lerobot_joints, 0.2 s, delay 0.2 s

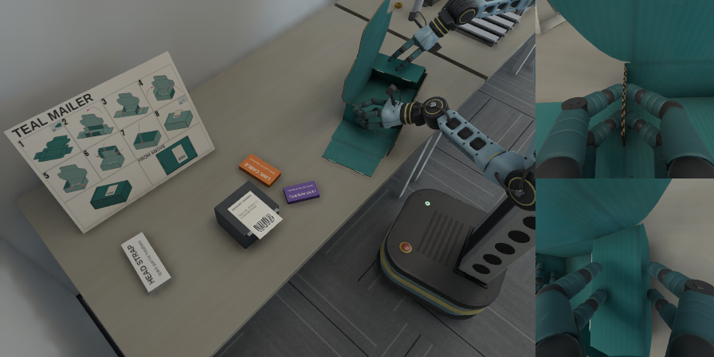R joints 8 49 -43 118 34 -48 145, 442 -125 840, 49 42 -76, 6 -89 -45, 50, tips 19 -33 131, 19 33 131, -19 35 131, -19 -31 131. L joints -19 10 -32 104 -59 -40 156, 453 119 804, 90 6 -44, 5 -100 -4, 0, tips 18 6 131, 19 -7 130, -19 -6 131, -19 6 130. Torso joints 745. Base. Camera 221 946 1619, 33 -48 -81, -83 -56 -1
{"right_j1.pos": 8.3, "right_j2.pos": 49.0, "right_j3.pos": -42.5, "right_j4.pos": 118.0, "right_j5.pos": 33.6, "right_j6.pos": -47.6, "right_j7.pos": 144.6, "right_grip.pos": 44, "right_thumb_x.pos": 18.8, "right_thumb_y.pos": -33.0, "right_thumb_z.pos": 130.8, "right_index_x.pos": 18.6, "right_index_y.pos": 32.9, "right_index_z.pos": 130.8, "right_middle_x.pos": -18.6, "right_middle_y.pos": 35.1, "right_middle_z.pos": 131.0, "right_ring_x.pos": -18.6, "right_ring_y.pos": -30.6, "right_ring_z.pos": 131.2, "left_j1.pos": -18.5, "left_j2.pos": 10.3, "left_j3.pos": -31.7, "left_j4.pos": 103.7, "left_j5.pos": -58.7, "left_j6.pos": -40.1, "left_j7.pos": 156.5, "left_grip.pos": 0, "left_thumb_x.pos": 18.4, "left_thumb_y.pos": 6.0, "left_thumb_z.pos": 130.8, "left_index_x.pos": 18.6, "left_index_y.pos": -6.5, "left_index_z.pos": 129.9, "left_middle_x.pos": -18.6, "left_middle_y.pos": -5.9, "left_middle_z.pos": 130.8, "left_ring_x.pos": -18.6, "left_ring_y.pos": 6.3, "left_ring_z.pos": 129.8, "t1.pos": 745.4, "forward.pos": 0.0, "left.pos": 0.0, "turn_left.pos": 0.0}

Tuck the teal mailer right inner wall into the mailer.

{"right_j1.pos": 9.8, "right_j2.pos": 40.6, "right_j3.pos": -47.7, "right_j4.pos": 118.2, "right_j5.pos": 12.3, "right_j6.pos": -62.5, "right_j7.pos": 148.0, "right_grip.pos": 20, "right_thumb_x.pos": 18.8, "right_thumb_y.pos": -20.2, "right_thumb_z.pos": 128.2, "right_index_x.pos": 18.6, "right_index_y.pos": 12.9, "right_index_z.pos": 126.3, "right_middle_x.pos": -18.6, "right_middle_y.pos": 14.1, "right_middle_z.pos": 126.6, "right_ring_x.pos": -18.6, "right_ring_y.pos": -8.6, "right_ring_z.pos": 125.2, "left_j1.pos": -18.2, "left_j2.pos": 10.3, "left_j3.pos": -31.6, "left_j4.pos": 103.2, "left_j5.pos": -58.6, "left_j6.pos": -40.0, "left_j7.pos": 156.4, "left_grip.pos": 0, "left_thumb_x.pos": 18.5, "left_thumb_y.pos": -13.0, "left_thumb_z.pos": 120.5, "left_index_x.pos": 19.6, "left_index_y.pos": 27.5, "left_index_z.pos": 104.0, "left_middle_x.pos": -17.6, "left_middle_y.pos": 27.0, "left_middle_z.pos": 106.8, "left_ring_x.pos": -17.6, "left_ring_y.pos": -27.7, "left_ring_z.pos": 102.8, "t1.pos": 745.2, "forward.pos": 0.0, "left.pos": 0.0, "turn_left.pos": 0.0}
